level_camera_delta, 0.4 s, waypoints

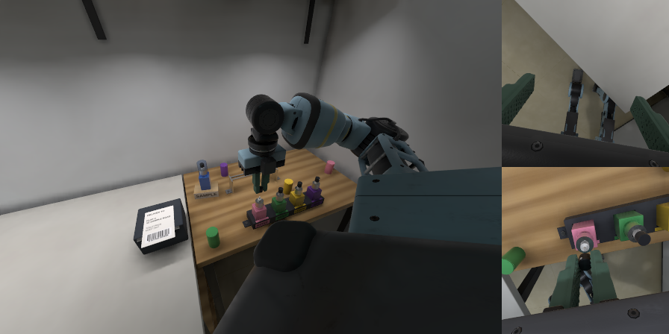R 27 317 360, 0 100 0, 92 0 40, 14. L -330 188 -35, 0 100 0, 54 0 84, 110. Head -57 34. Camera 460, 0 57 82, 100 0 0

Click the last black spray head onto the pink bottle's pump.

R500515500500500500486 L500500500 E500500
